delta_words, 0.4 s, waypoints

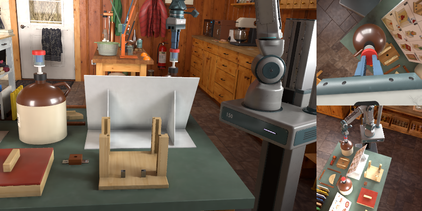R 82 137 1396, 0 100 1, -44 1 -90, 15. Base. Camera 487, 2 29 96, 100 -5 0

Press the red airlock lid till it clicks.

R down 11 B500500500
